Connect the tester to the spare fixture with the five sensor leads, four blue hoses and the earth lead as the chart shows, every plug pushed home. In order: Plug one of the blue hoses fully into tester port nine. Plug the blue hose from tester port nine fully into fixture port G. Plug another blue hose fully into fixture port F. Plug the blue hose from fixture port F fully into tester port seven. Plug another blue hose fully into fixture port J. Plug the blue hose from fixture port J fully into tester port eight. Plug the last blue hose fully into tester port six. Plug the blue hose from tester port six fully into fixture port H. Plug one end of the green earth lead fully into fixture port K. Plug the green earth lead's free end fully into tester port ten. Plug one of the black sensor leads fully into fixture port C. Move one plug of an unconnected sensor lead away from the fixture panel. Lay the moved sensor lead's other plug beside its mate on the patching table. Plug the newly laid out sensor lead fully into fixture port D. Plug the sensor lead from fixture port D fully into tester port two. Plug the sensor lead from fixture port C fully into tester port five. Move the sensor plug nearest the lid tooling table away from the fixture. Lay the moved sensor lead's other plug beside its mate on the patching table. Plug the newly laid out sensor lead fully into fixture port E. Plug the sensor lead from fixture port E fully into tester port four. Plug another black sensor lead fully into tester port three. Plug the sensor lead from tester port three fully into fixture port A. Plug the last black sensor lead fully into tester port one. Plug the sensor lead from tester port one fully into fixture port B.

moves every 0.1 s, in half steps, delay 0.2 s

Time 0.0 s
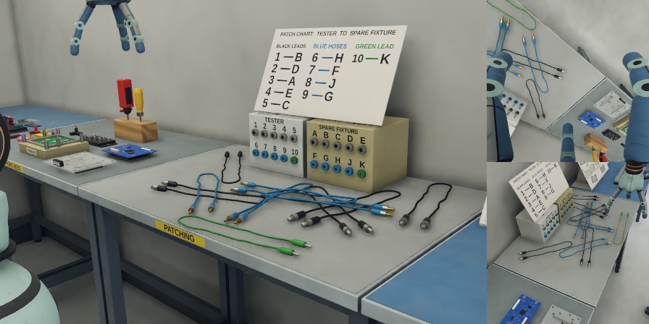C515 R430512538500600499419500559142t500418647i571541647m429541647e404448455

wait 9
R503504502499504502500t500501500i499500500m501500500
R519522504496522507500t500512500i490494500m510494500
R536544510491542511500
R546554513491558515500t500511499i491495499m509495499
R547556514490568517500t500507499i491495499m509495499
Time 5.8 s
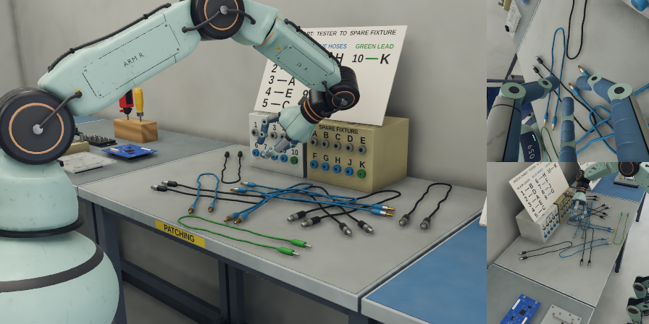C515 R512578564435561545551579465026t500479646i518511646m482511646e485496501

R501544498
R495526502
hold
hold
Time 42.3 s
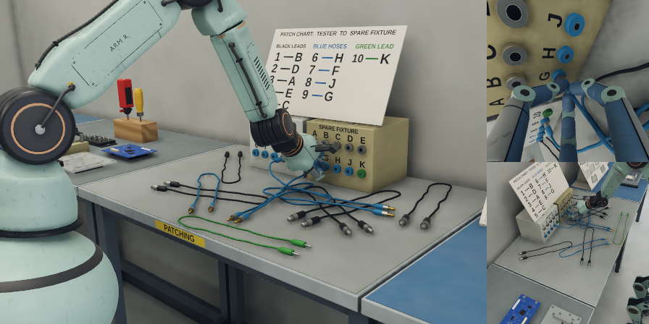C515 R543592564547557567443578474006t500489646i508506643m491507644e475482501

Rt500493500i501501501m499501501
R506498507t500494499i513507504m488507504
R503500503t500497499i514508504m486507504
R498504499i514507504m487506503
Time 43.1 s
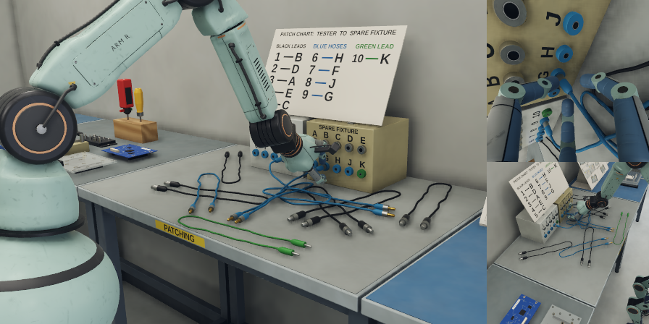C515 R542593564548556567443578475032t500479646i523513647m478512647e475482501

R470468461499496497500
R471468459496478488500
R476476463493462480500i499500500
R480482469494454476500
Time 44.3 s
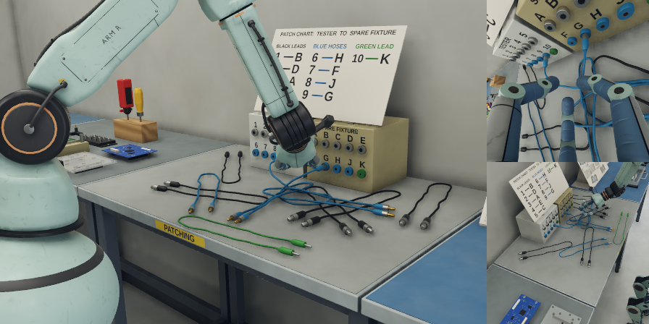C515 R528581547509549587508586450027t500479646i518511647m481511647e477475485

R489496485498450478500
R488496487498450478500
R489496489497450480500
R489496489497450480500
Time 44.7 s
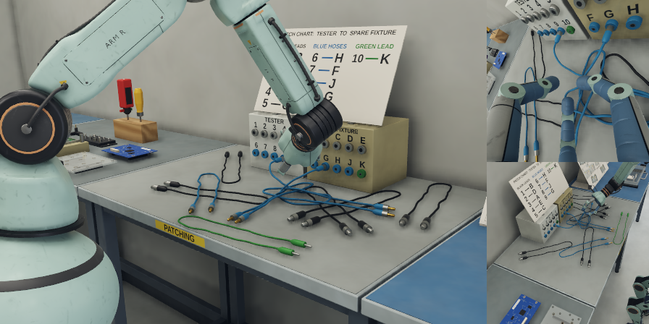C515 R524580544485550585540582459027t500479646i518511647m481511647e481479482

R489496489497450480500
R489496489495450481500
R491498490494450483500
R490498492491450484500
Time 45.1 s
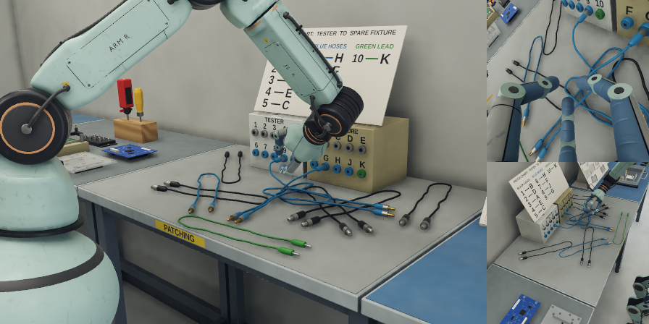C515 R521579541463556574565573477027t500479646i518511647m481511647e484482483

R488500491491450484500
R488500493491450484500
R488500491489448485500
R488500493487448489500
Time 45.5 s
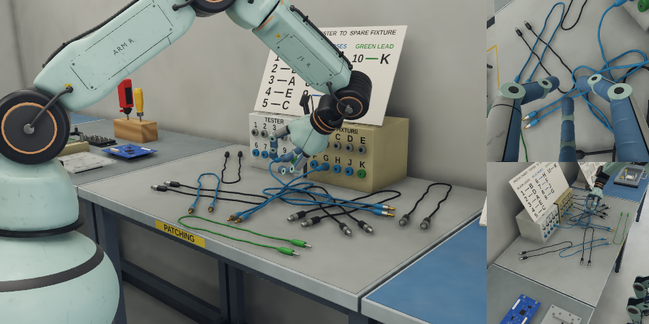C515 R519579538446566553578563501027t500479646i518511647m481511647e485485486

R486500492487450490500
R487502490484450492500
R485502490481450493500
R484504492481450495500
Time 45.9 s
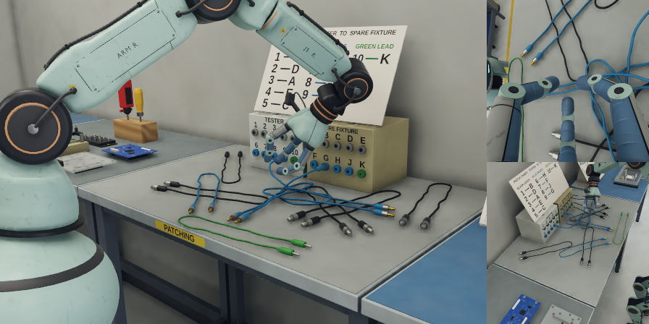C515 R516579535438575523578557527027t500479646i518511647m481511647e485488493

R484506492480450496500
R482508491477452499500
R480508490474452501500
R481512488473454502500
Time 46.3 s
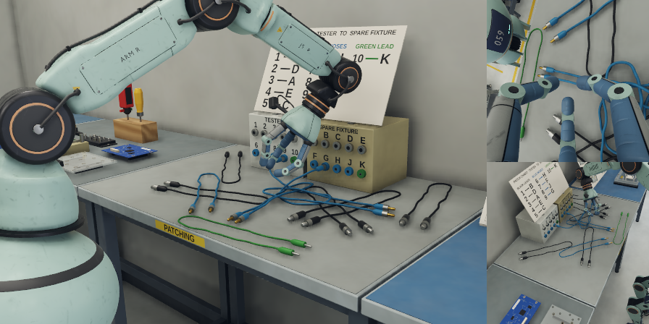C515 R512581531438578488566560546027t500479646i518511647m481511647e483492501

R481516488470454505500
R482522486469456507500
R482526486471462508500
R482530485481478505500
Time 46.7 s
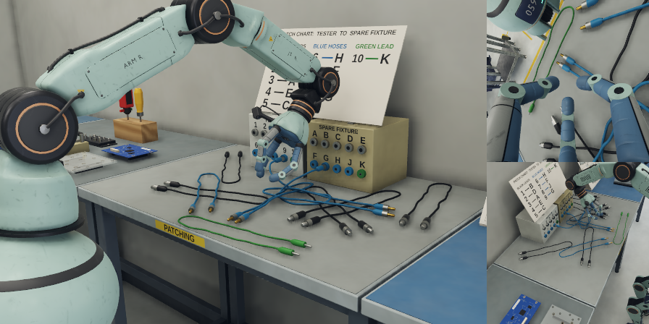C515 R509583528447569451546572552027t500479646i518511647m481511647e480498511

R485530483
R494518489498498499500
hold
hold
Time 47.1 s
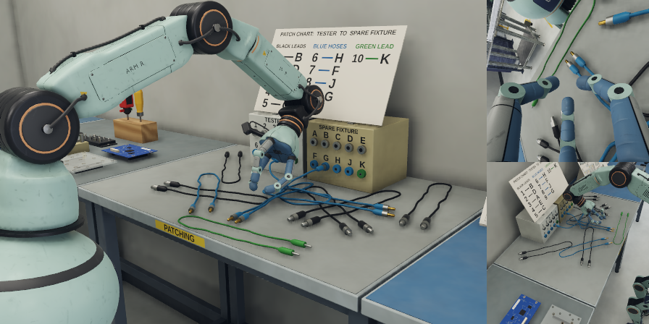C515 R506589524453562437537579549027t500479646i518511647m481511647e478503517

hold
hold
R487508484m501499499
R476518467t500505499i493496497m508495497
R473524459t500502501i498499500m502499500
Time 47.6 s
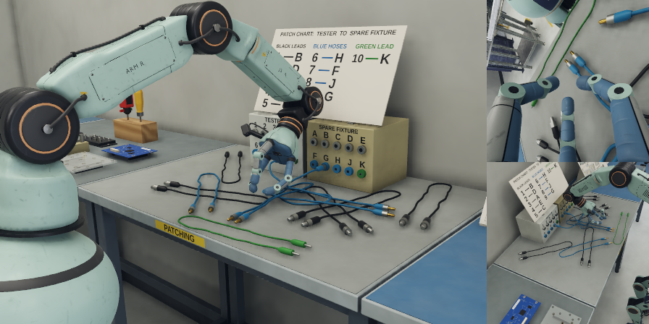C515 R506589524453562437537579549027t500479646i518511647m481511647e478503517

R473530459t500506498i491495496m509495496
R479530470t500499501i502501501m498501501
R486530482
R493534491
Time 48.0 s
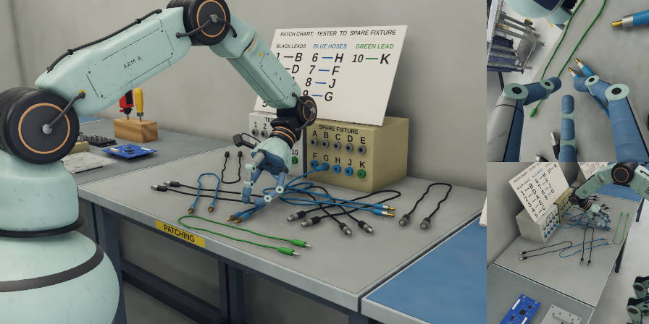C515 R500594516453561437537579549018t500482646i514508645m486508646e478499515

R499534497
R500524500
Ri507508505
Ri509511506m499503501
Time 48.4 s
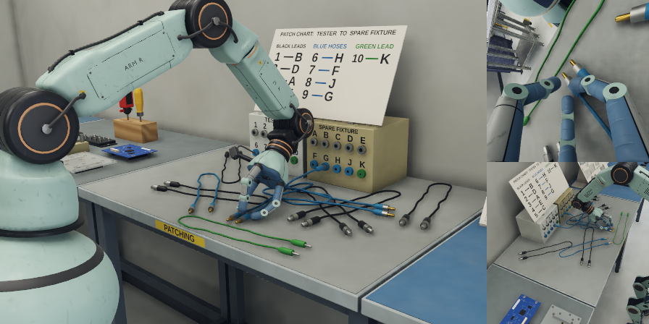C515 R498601513453562437537579550017t500481647i512501643m484509646e479501515

Ri511513507m499505502
R495508496t500496500i515517507m495507502
R495500496t500490500i523522507m488512502
R494492498i526525506m486513501
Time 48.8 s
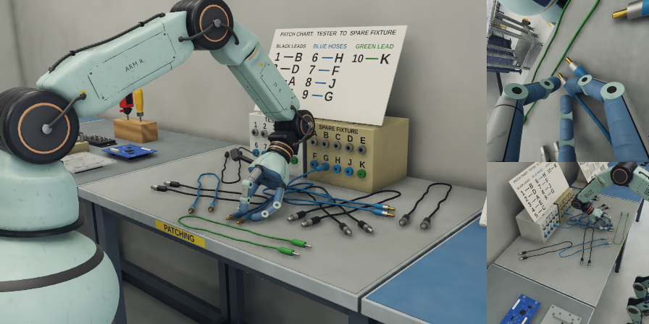C515 R499601514453562437537578550016t500481647i512500642m484506646e479501515

R493492502i521523502m486512501
R491494507i513519500m490509501
R487498510i508516500
R487502510i505513500
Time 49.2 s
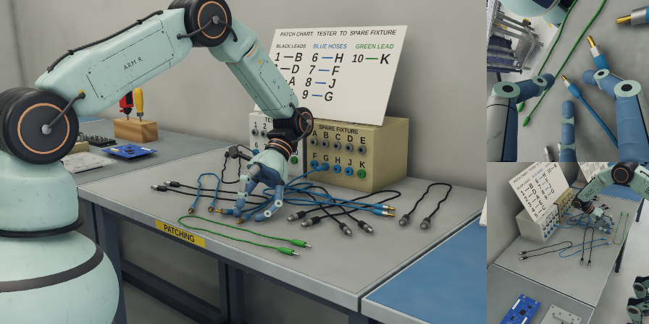C515 R498599513453562437537579550045t500471647i530514648m474516646e478500514

R491504507i504511501m500502500
R496502505i503510501m502501500
R499488502i503508501m503500500
R499476502i502507501m504498500
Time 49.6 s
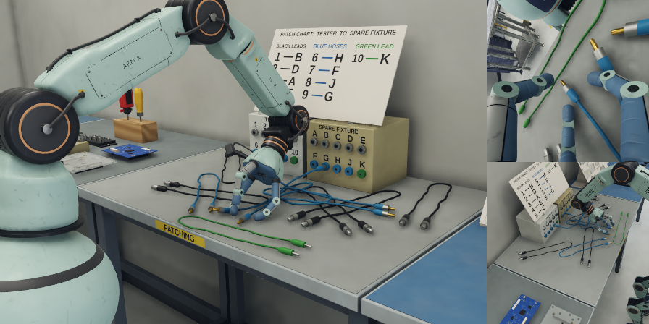C515 R496598515453562437537579550052t500471647i530519647m468519647e477498515

R500478500i499502501m505496500
R500490500i495492500m504496500
Ri494489499m503497500
Ri494490499m501498500
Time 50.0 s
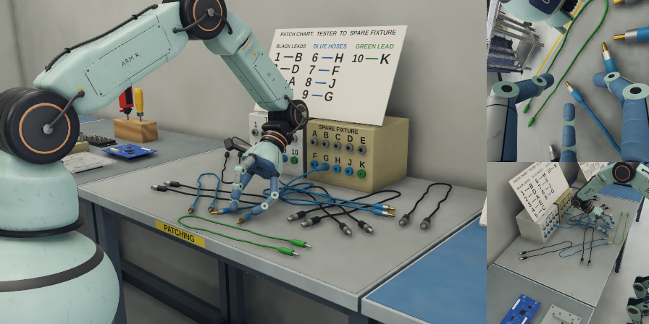C515 R495595515453562437537579550053t500471647i532527648m472518647e476496515

Rt500505500i495494499m504497500
R506500496t500506500i490493499m505497500
R513500490t500506500i495496500m505497500
R510502491t500506500i495497500m505497500
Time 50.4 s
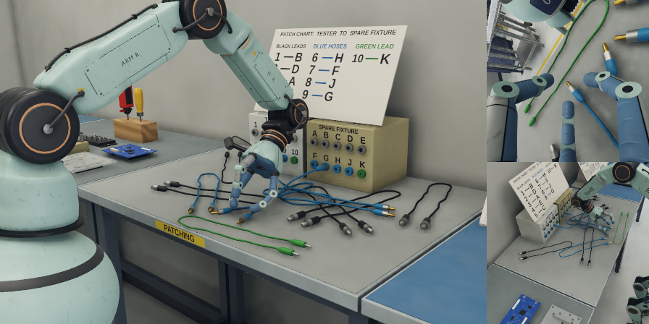C515 R495595515453562437537579549042t500472647i526516647m475515647e476496515

R503504497t500502500m502498500
R499508502t500508497i489494496m510494496
R499512502t500501500i497498500m502498500
R500518500t500508497i491495496m509495496
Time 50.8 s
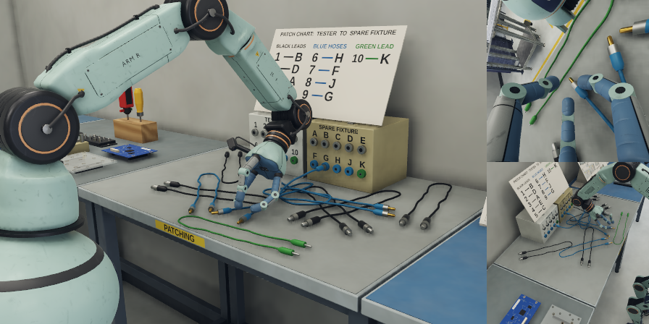C515 R497595514453562437537579549028t500479647i520511647m481511647e477496514

R500522500t500498501i503501501m498501501
R500524500
R500526500
R500518500m498502501
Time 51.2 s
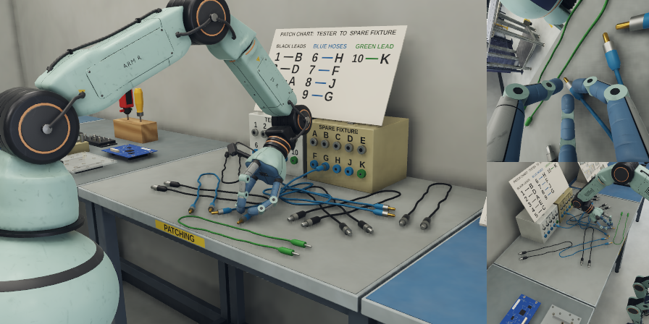C515 R497599514453561437537579549013t500485645i512507644m487507644e478499515

Ri501503502m498503502
Ri502505502m498505502
Ri502507503m498507503
Rt500507500i492499501m508499501
Ri481493490m518493490
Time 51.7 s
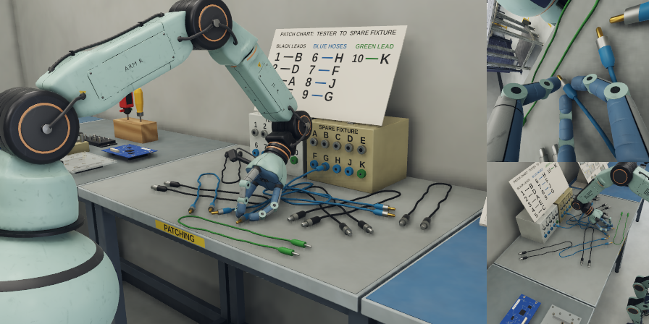C515 R497602514453562437537579549018t500481646i516505645m485505645e478501515

Ri482494490m517494490
Ri486498492m514498492
Rt500503500
Rt500504500
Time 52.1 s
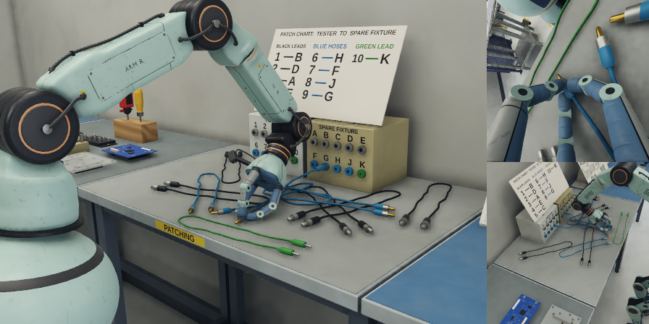C515 R497602514453562437537579549008t500487647i511501644m488502644e479501515

Rt500505500
hold
hold
Rt500500498
hold
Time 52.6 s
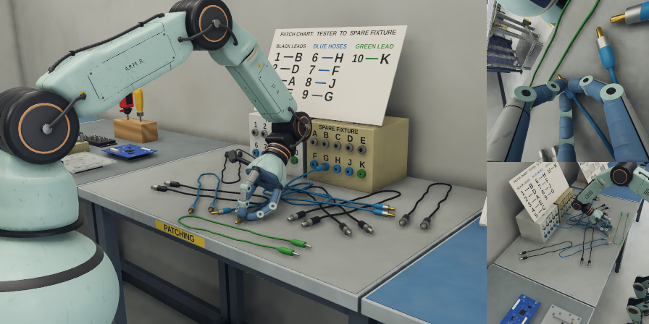C515 R497602514453561437537579549007t500489648i511503644m488503644e479501515

Rt500499496
Rt500500497
R500500500t500502498
R500488500t500502501
R500472500
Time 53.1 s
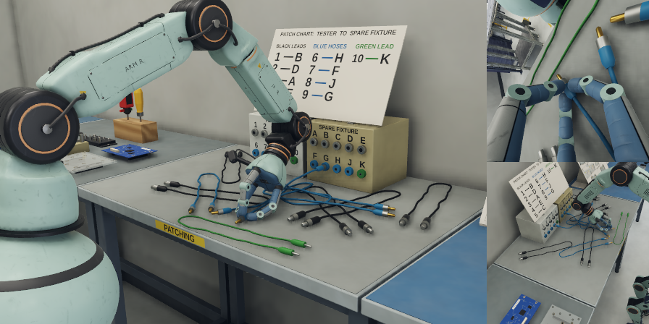C515 R497602514453562437537579549008t500487644i511502644m488503644e479501515

R501458503
R503448503
R503464503t500499502
Rt500499503
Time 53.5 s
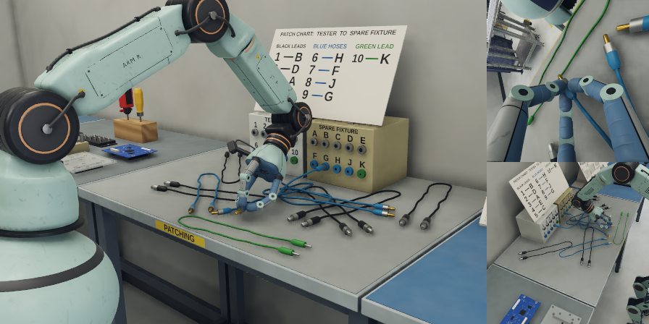C515 R497595514453562437537579550007t500489645i511502644m489503644e477498514

R500500500t500499503
hold
R500498500t500502500
R501478503504496500500t500503497
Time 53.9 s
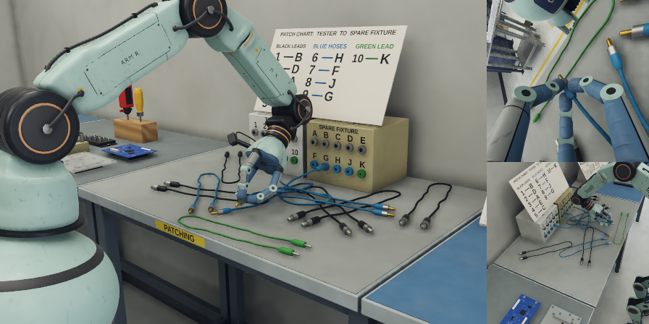C515 R498592514453562437537579549008t500487649i511502644m489503644e476495514

R503456508511492498500
R507454516523482496500
R511462521534472494500
R512470524539464494500
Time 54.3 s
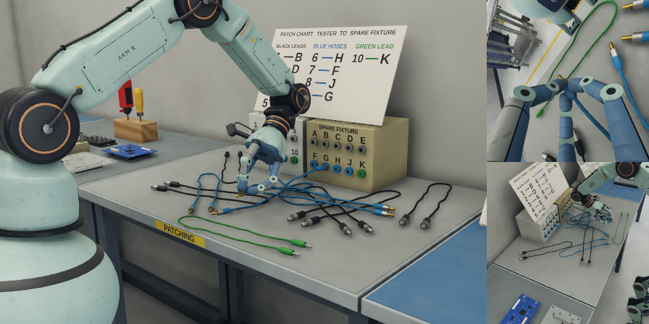C515 R498586516457566439535575556008t500488647i511503644m489503644e474491512

R514476525539462494500
R514482525537460493500
R514484525535458492500
R514486525531456491500
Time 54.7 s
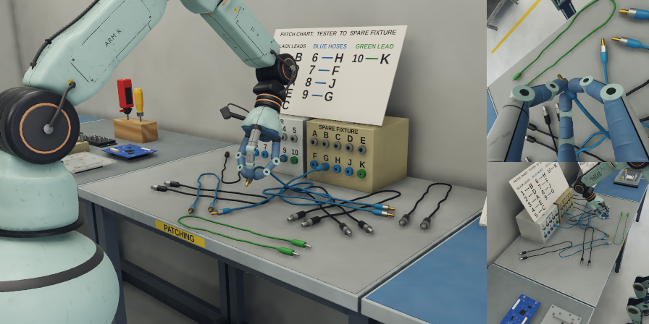C515 R502581521475584451519553582008t500488647i511503644m489503644e465477507

R513488522530456490500
R513490522529456492500
R513490522527454491500
R513492522524454488500
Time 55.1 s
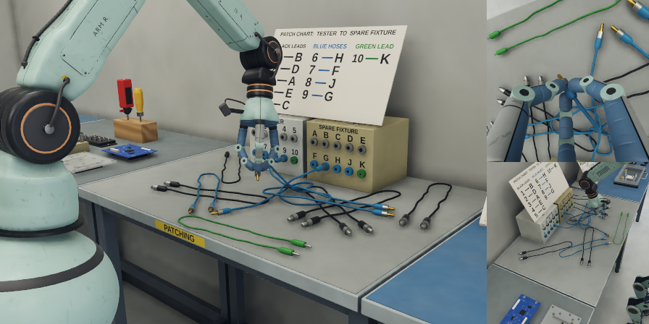C515 R505578527494595468491532594008t500488647i511503644m489503644e457467502

R511494521523454485500
R511496521521452485500
R513496522518452486500
R515498523517450483500
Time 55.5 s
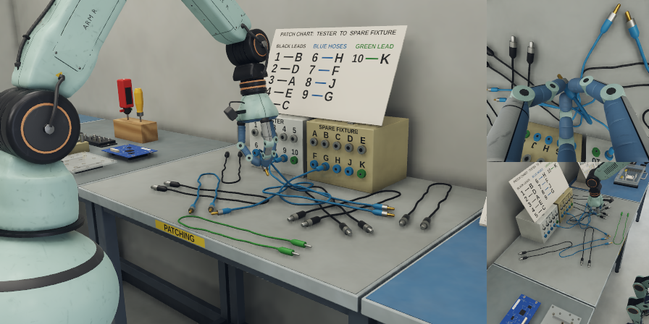C515 R508577533511598487460517590008t500488647i511503644m489503644e451461497

R513500522516452481500
R513502522512452479500
R513504522511450478500
R513506522509452478500
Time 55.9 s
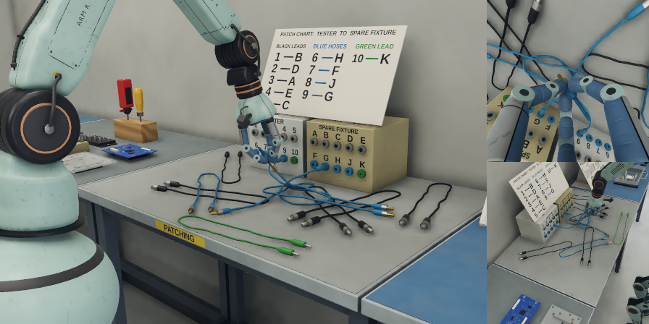C515 R512577538526597506431514571008t500488647i511503644m489503644e448458493

R515508523509452476500
R514510525508452473500
R513512522506454472500
R514514525505454472500
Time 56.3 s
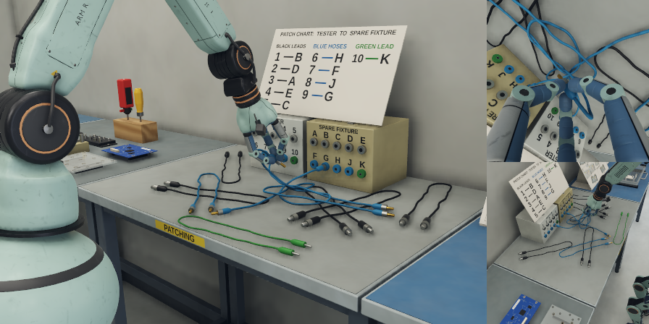C515 R515578544537590524413524543008t500488647i511503644m489503644e447457492

R517514524503456469500
R517514524502458467500
R517516524501460464500
R518518526499462463500
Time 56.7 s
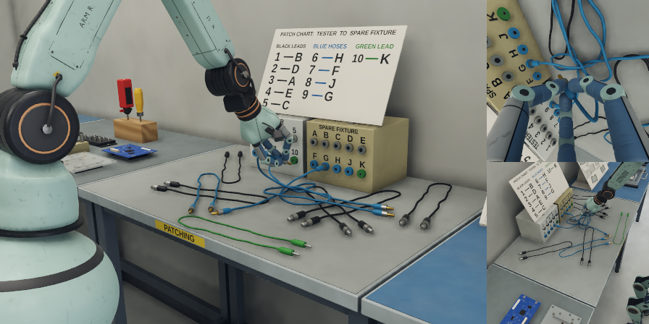C515 R519581550545580540411544512008t500488647i511503644m489503644e450459493

R519520529500462461500
R523522530501462460500
R526524532500466457500
R531526536500472461500
